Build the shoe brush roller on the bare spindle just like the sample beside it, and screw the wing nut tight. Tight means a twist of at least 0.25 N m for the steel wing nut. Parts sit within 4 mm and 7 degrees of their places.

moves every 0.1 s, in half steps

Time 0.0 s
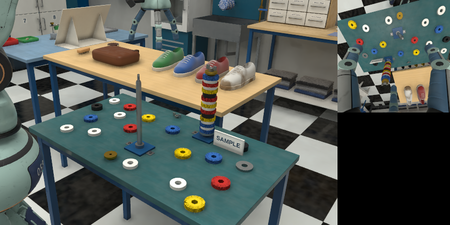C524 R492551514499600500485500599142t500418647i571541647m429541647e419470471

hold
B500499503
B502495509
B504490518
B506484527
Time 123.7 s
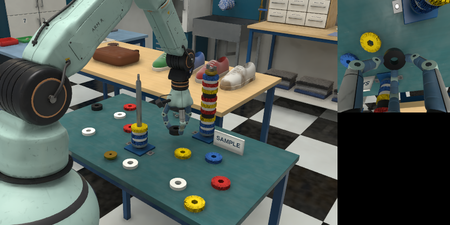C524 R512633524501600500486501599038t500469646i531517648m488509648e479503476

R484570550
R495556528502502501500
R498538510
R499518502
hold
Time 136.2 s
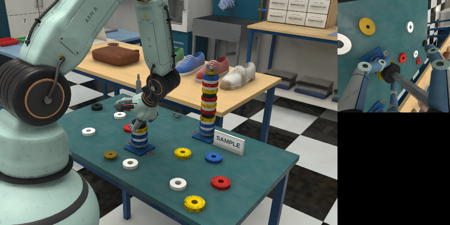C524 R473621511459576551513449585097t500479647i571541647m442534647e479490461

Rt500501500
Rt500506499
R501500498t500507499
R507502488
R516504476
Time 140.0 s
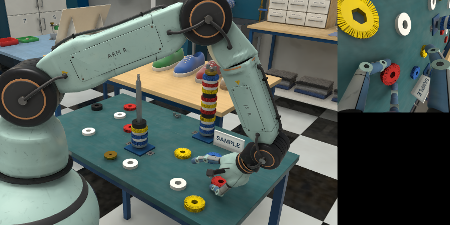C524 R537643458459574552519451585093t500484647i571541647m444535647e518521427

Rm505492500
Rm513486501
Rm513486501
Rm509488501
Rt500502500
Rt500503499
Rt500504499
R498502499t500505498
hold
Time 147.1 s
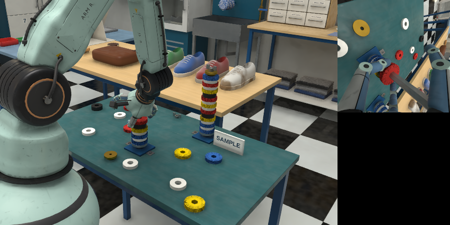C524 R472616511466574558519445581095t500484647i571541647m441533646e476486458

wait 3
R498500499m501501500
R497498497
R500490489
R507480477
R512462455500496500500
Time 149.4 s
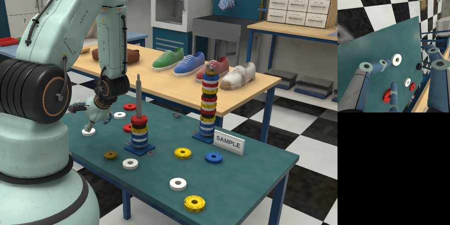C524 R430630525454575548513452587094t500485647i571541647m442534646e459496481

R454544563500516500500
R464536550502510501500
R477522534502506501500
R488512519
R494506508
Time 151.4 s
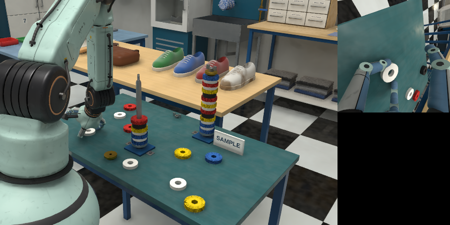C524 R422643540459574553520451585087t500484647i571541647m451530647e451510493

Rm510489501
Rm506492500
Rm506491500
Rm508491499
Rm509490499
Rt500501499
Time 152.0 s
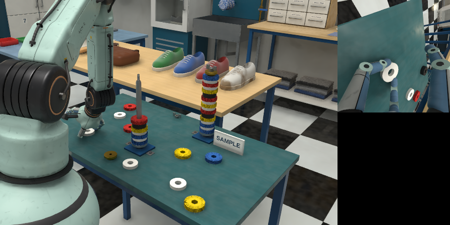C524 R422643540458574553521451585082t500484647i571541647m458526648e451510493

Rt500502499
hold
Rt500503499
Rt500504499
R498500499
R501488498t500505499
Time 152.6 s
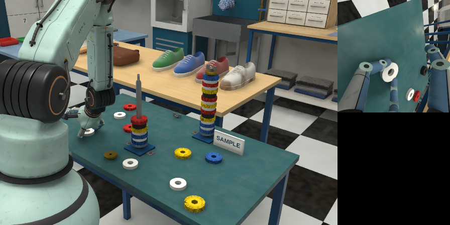C524 R422643540458574552521452585082t500484647i571541647m458525648e451510493

R503472497
R512446492
R521426487
R531412482
R537410478
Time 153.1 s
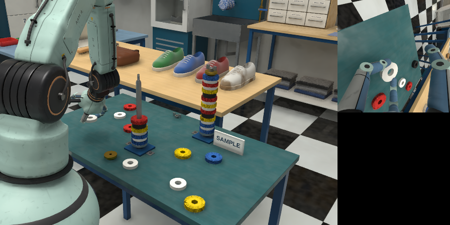C524 R427624536458574552521452585082t500484647i571541647m457524648e453496483

R542410476
R545412475
R547414474500500500500
R548416472
R552416469
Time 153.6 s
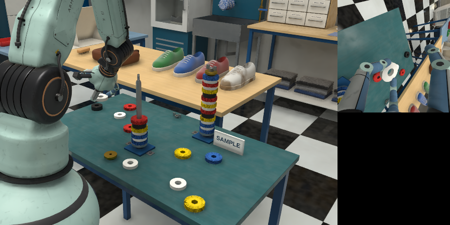C524 R440601529458574553521451585082t500484647i571541647m457524648e454478460

R552418469
R553416470
R553418470
R556420469
R560424469
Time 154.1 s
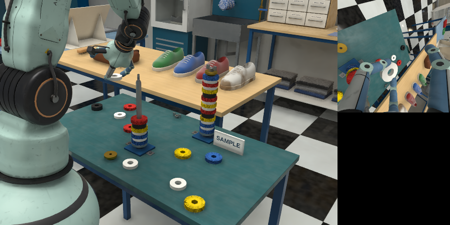C524 R455578520458574553521452585082t500484647i571541647m457524648e450468439

R568436467498500499500
R573454465
R565476468
R554494475
R537504485
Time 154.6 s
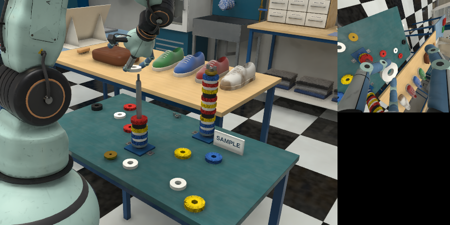C524 R471570512458574552521452585082t500484647i571541647m457524648e449466433

R520506493
R510504497
R505502498
hold
hold
hold
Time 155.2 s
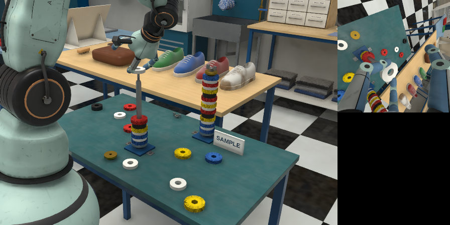C524 R473571511458574552521452585082t500484647i571541647m457524648e451467434

R502514501502500501500
R504530502
R504540502
R502542501
R500538500501498498500
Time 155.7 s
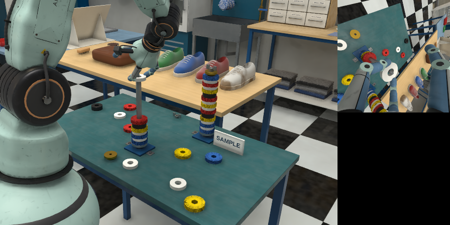C524 R474578512458574553521451585082t500484647i571541647m457524648e456469438

R500530500
R500536500
R500548500
R500570500
R502586501
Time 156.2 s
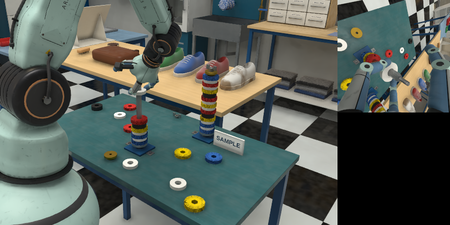C524 R474592512458574553520451585082t500484647i571541647m457524648e463474445

R500594500
R500588500
R499566497
R497542497
R497520497
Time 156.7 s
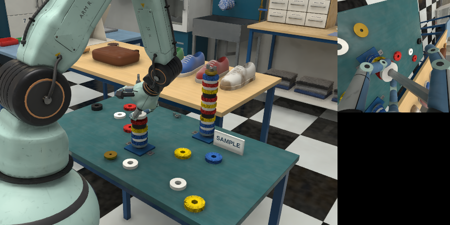C524 R474612512458574553520451585082t500484647i571541647m457524648e475485456

hold
R498500499
hold
Rt500497500m490506500
Rt500496500m484509498
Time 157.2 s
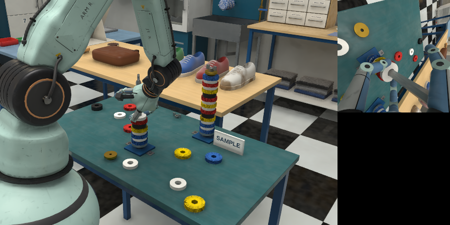C524 R473612512458574553520451585083t500484647i571541647m455525648e475485457

Rt500495500m484509498
Rt500499500m487508498
Rt500502500m496503500
Rt500504499m501500500
hold
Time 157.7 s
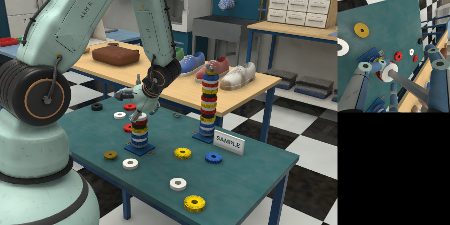C524 R473612512458574553520451585098t500482647i571541647m439535646e475485457

hold
Rt500501500m501499500
hold
hold
R509502489
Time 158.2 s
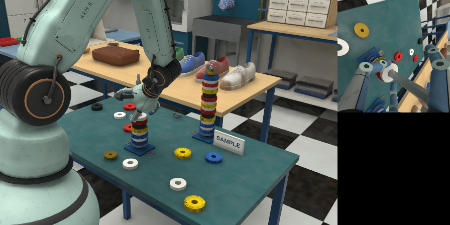C524 R473612512458574553520451585094t500485647i571541647m441533646e475485457

R523504477
R541506458
R557508441500502500500
R569508431
R575510429499502502500
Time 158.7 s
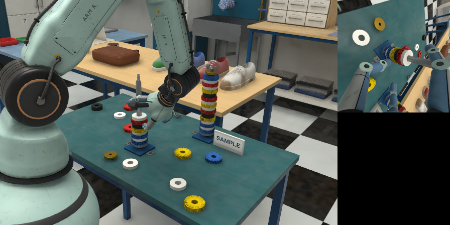C524 R488614497458574554521451584094t500485647i571541647m441533646e483486450

R579512429500504500500
R581512434498504499500
R585512440498504499500
R589514446498506499500
R594514456498510499500
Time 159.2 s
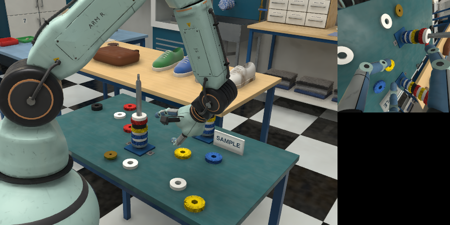C524 R508617482460574555525451584094t500485647i571541647m441533646e495492440

R598514467500514500500
R599514480500518500500
R603514491499524497500
R603514492499530497500
R602514488499534497500
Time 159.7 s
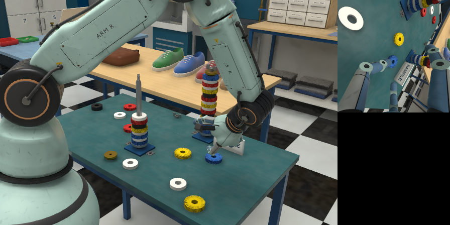C524 R536621476471574561540451578094t500485647i571541647m441533646e506502434

R603514482501534498500
R600514478501532498500
R602514484501530498500
R604516489499528497500
R597518495499522497500
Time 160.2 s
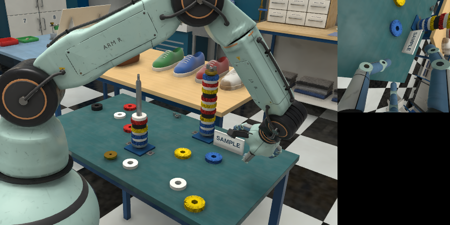C524 R567625472491574566560452563094t500485647i571541647m441533646e514512429

R590516498501518498500
R567512500501512498500
R542508498
R518504499
hold
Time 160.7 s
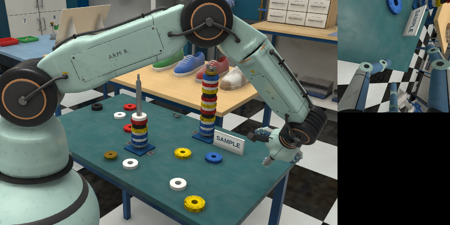C524 R580628471495574567564451559094t500485647i571541647m441533646e519522427

hold
hold
R502500501
B500501500
B499504500
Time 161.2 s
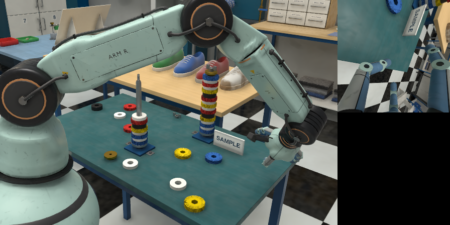C524 R580628471496574567564451559094t500485647i571541647m441533646e518522427

B497508500
R497500501 B496512500
B495516500
B494520500
B493523500
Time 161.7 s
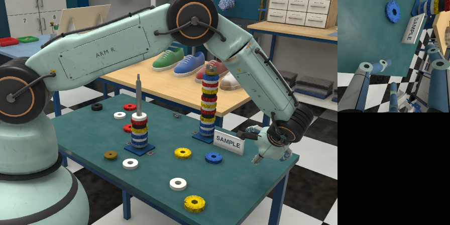C524 R572628475496574567564451559094t500485647i571541647m441533646e512522430

B492527500
B491529500
B490532500
B490534500
B489536500
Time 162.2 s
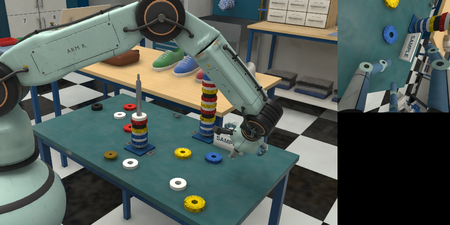C524 R556628482496574567564451559094t500485647i571541647m441533646e496522437

B489537500
B489538500
B488538500
B488538500
B489538500
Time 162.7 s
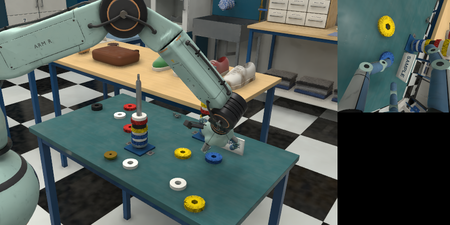C524 R536628491496574567564451559094t500485647i571541647m441533646e476522446

B489537500
B489535500
B490534499
B491531499
B491528500
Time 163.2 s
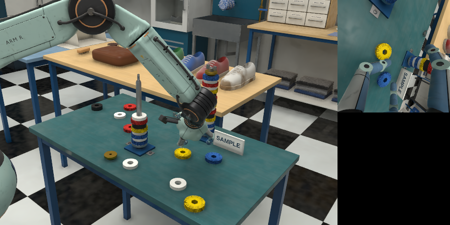C524 R518628498496574567564451559094t500485647i571541647m441533646e459522454

B492525501
B493522500
B495519500
B496515500
B497510500
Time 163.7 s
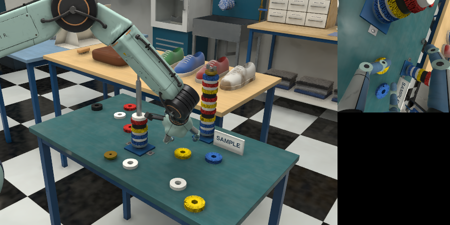C524 R508628503496574567564451559094t500485647i571541647m441533646e448522459

B498506500
hold
hold
hold
R501506498500504500500
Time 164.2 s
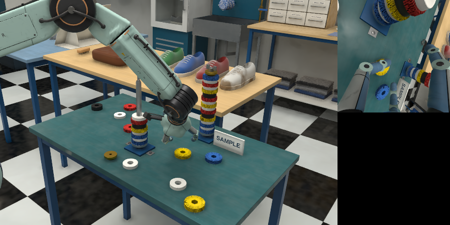C524 R508628503496574567564451559094t500485647i571541647m441533646e446522459

R501512498500510500500
R502522501500516500500
R501528503500520500500
R498532504500520500500
R498532504500514500500
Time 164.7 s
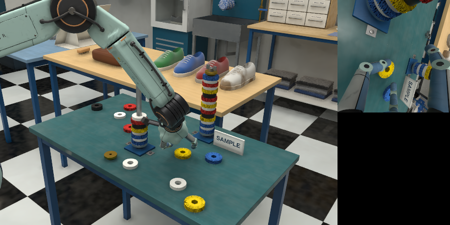C524 R508635504506574567573451548094t500485647i571541647m441533646e446523460

R498524504
R499514502500502500500
hold
R500504500
hold
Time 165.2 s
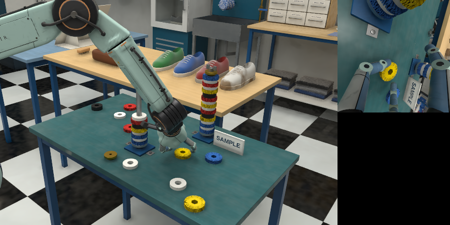C524 R508638504507574567574451547094t500485647i571541647m441533646e447525461

hold
hold
R504508506
R507518509
R506524507
R503522503
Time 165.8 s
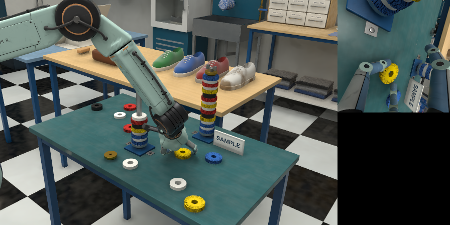C524 R509641505507574567574451547094t500485647i571541647m441533646e448528461

R499514502
hold
Rm500498501
R500502500m500497501
Rm508493501
Rm515489501
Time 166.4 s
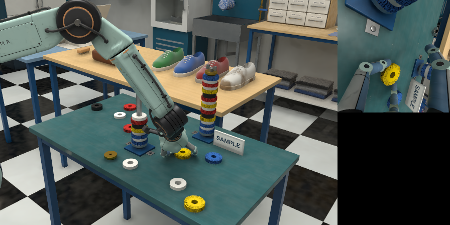C524 R509643505508574567573451547093t500485647i571541647m443534647e448529461

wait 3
Rt500502500
Rt500503499
hold
Rt500504498
hold
hold
R497486501
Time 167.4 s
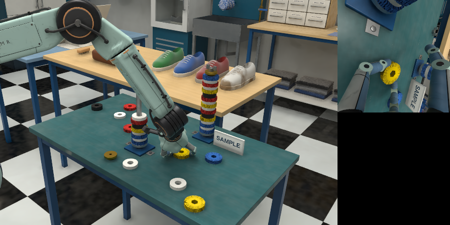C524 R509643505507574567573451547089t500485647i571541647m449531647e448529461

R497466501
R492436499
R484414498
R477400497
R471398497
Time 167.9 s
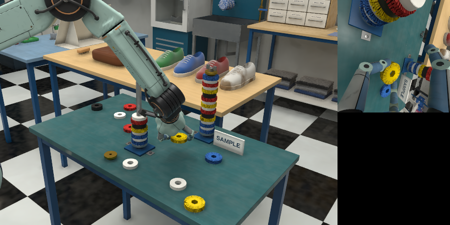C524 R506628505507574567574451546089t500484647i571541647m449530647e442514461

R465396496
R462396497
R458396496500498500500
R455398494500494500500
R451402493499488502500
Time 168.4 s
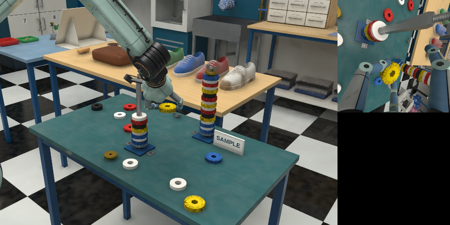C524 R495597504507574567573450548089t500484647i571541647m449530647e426492460

R444406490499482502500
R434414486499478502500
R431426484499478502500
R439440486501484503500
R453456489501490503500
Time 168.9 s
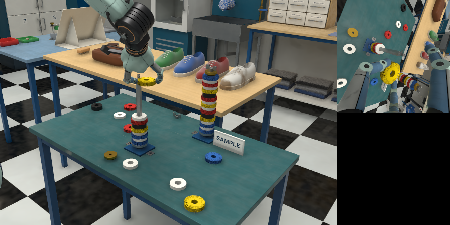C524 R478575501496574567564451559089t500484647i571541647m449530647e409478458

R471472492500494500500
R484484496500496500500
R492494499
hold
R500498500
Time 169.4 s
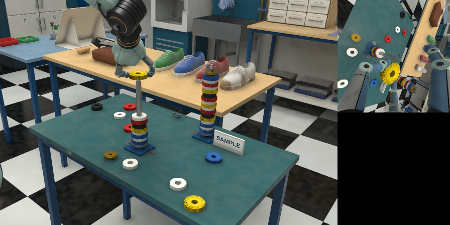C524 R473571500494574567563451560089t500484647i571541647m449530647e405475457

hold
hold
hold
R498500514
R497500533
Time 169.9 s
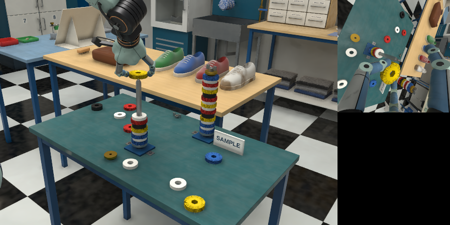C524 R473571502494574567563451560089t500484647i571541647m449530647e405475458

R496498557501502498500
R496500568502504496500
R495516554
R496534531
R500542511501500498500
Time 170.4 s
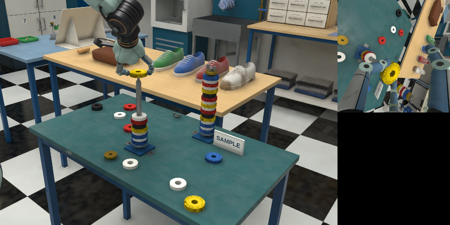C524 R472576514496574567563450559089t500484647i571541647m449530647e405476462

R501542503
R500532500
R500520500
R500510500
R500506500
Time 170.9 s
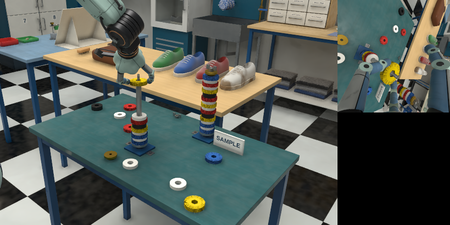C524 R472582514497574567562449559089t500484647i571541647m449530647e409478463

hold
hold
hold
R500506500
R500514500
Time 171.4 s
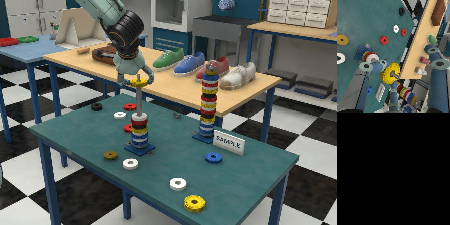C524 R472583514497574567563449559089t500484647i571541647m449530647e409479463

R500526500
R500540500
R500562500
R501578498
R501584498
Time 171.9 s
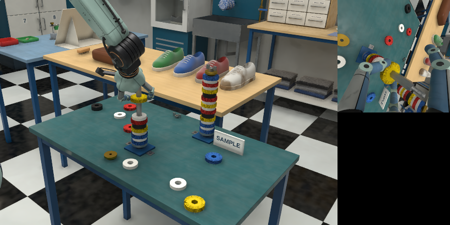C524 R472596514497574567562449559089t500484647i571541647m449530647e417484465

R500578500
R498558499
R496538498
R498518499
hold
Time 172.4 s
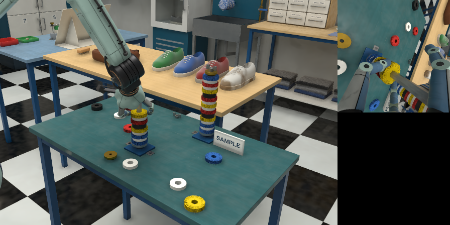C524 R472610514497574567562449559089t500485646i571541647m449530647e425492466

hold
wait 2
Rt500500501m491505499
Rm489506499
Rm488507498
R500500500t500500499m495503499
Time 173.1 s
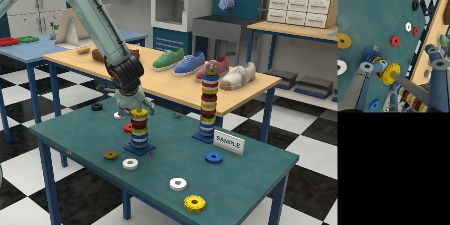C524 R472610514497574567562449559095t500484647i571541647m440535647e424492466

Rm502499500
Rt500501498m505498501
Rm504498501
hold
Rt500501500
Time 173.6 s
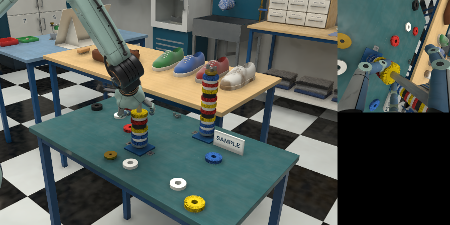C524 R472610514497574567563449559094t500485646i571541647m441535647e424492466

Rt500500501
Rt500500502
Rt500500502
Rt500500502
R498500499t500500501
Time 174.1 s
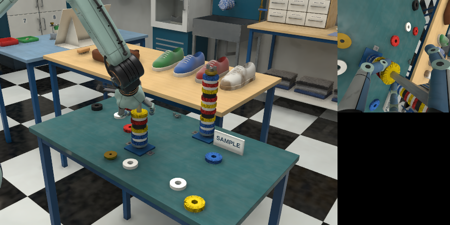C524 R472610514497574567562449559094t500484648i571541647m442534647e424492466

R496500500t500500499
R495496496
R492486488
R485472474t500500499m500499500
R474454457
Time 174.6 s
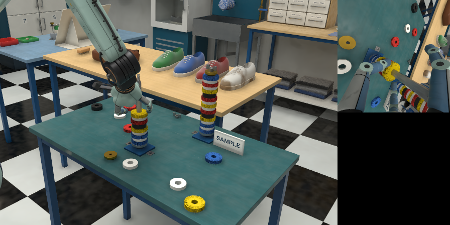C524 R469605510497574567563449559094t500485647i571541647m442534647e422489465

R459448457499500502500
R444460473
R434482503499500502500
R431510536
R435532562499500502500
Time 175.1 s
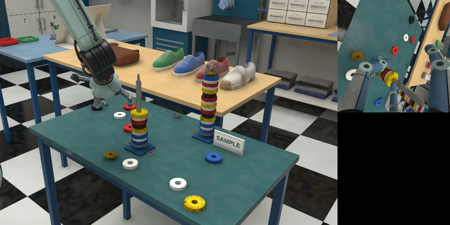C524 R453601510497574567563449559094t500485647i571541647m441534647e410479463

R449544576499502502500
R462550582
R471552586
R478552590501500503500
R485550593501502503500
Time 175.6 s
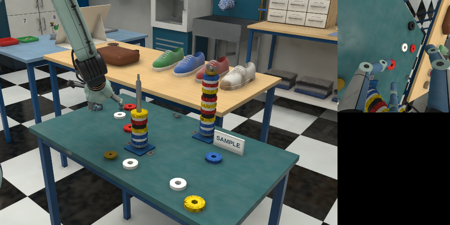C524 R445613531496574567564451559094t500485647i571541647m441534647e414486477

R493550595
R500548595
R505546597
R507544598502500501500
R508546596
